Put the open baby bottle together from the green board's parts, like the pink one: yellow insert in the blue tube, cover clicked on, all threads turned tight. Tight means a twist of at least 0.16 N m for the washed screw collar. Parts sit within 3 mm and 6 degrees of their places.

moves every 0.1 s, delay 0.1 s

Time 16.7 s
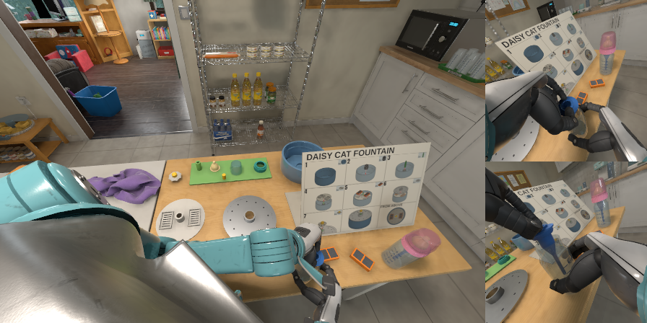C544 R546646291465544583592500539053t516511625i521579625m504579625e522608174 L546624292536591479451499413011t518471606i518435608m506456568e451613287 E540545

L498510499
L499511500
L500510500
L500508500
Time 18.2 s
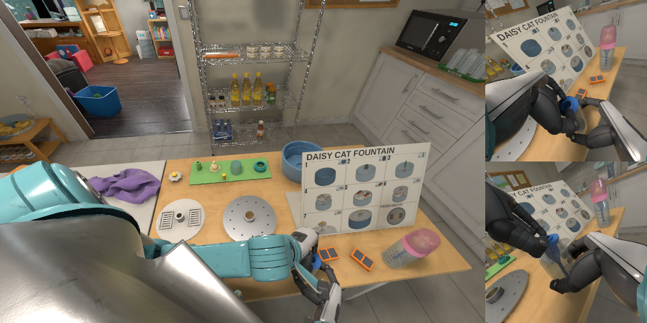C544 R546646291465544583592500539053t516511625i521579625m504579625e522608174 L545629291536591479451499413019t517477606i517430608m506456568e448613286 E540545

L487486513499492498500t499499500i500501500
L484490518499486497500t500498500i500502500m500500502e490499498
L481496522499483497500
L478500526499481497500
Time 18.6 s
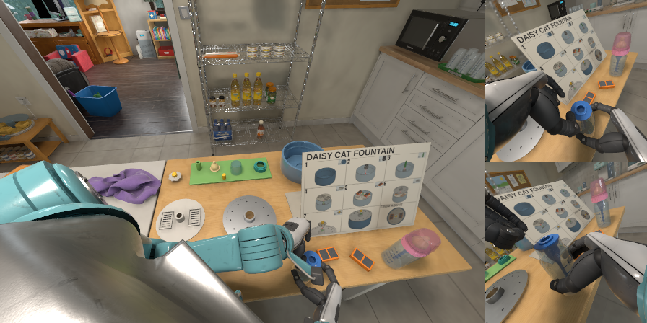C544 R546646291465544583592500539053t516511625i521579625m504579625e522608174 L540623297541590483462500407022t516479607i516427608m506457573e445612286 E540545

Rt499509499 L475502528499481497500
L471505533500481497500
L468509538500482497500e473493498
L466511541500482497500e472491501
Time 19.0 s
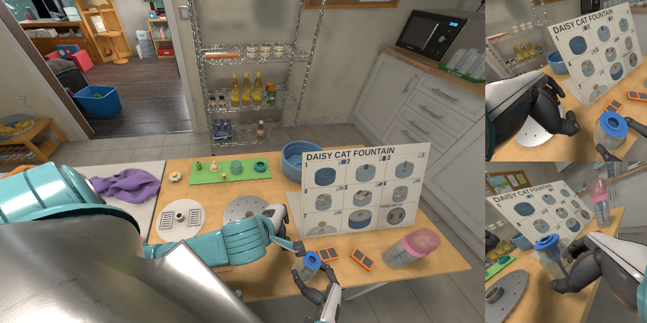C544 R546646291465544583592500539053t515511624i521579625m504579625e522608174 L530624310548587494489499401021t517478606i517428608m506457574e436611282 E540545

L465512542501482498500e475491500
L465512541501482498500e478492498
L465511541501482497500e482492497
L465512542501482497500e486494497
